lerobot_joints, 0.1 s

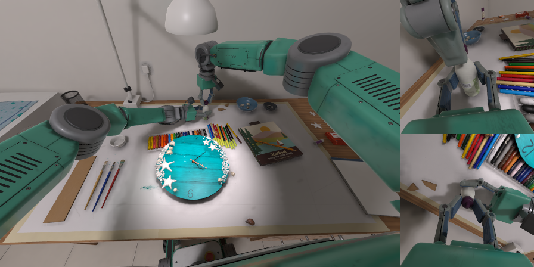R joints 97 8 69 48 108 80 -160, 673 -139 108, 0 0 -100, -29 96 0, 24. L joints 81 -6 48 40 53 -36 52, 673 -149 51, 26 -94 -23, -96 -27 0, 27. Torso joints 244. Base. Head -10 48. Camera 123 -15 496, 66 -11 -74, -17 -99 0
{"right_j1.pos": 96.6, "right_j2.pos": 8.4, "right_j3.pos": 69.4, "right_j4.pos": 48.0, "right_j5.pos": 107.8, "right_j6.pos": 80.1, "right_j7.pos": -160.0, "right_grip.pos": 20, "left_j1.pos": 81.2, "left_j2.pos": -6.2, "left_j3.pos": 48.0, "left_j4.pos": 39.6, "left_j5.pos": 52.7, "left_j6.pos": -36.0, "left_j7.pos": 52.2, "left_grip.pos": 23, "t1.pos": 244.2, "forward.pos": 0.0, "left.pos": 0.0, "turn_left.pos": 0.0, "pan.pos": -9.8, "tilt.pos": 47.7}

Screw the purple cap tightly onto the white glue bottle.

{"right_j1.pos": 96.1, "right_j2.pos": 8.4, "right_j3.pos": 69.3, "right_j4.pos": 48.0, "right_j5.pos": 107.6, "right_j6.pos": 79.4, "right_j7.pos": -160.0, "right_grip.pos": 0, "left_j1.pos": 81.1, "left_j2.pos": -6.4, "left_j3.pos": 47.9, "left_j4.pos": 39.2, "left_j5.pos": 52.7, "left_j6.pos": -36.2, "left_j7.pos": 52.4, "left_grip.pos": 0, "t1.pos": 244.2, "forward.pos": 0.1, "left.pos": -0.1, "turn_left.pos": 0.0, "pan.pos": -9.8, "tilt.pos": 47.7}
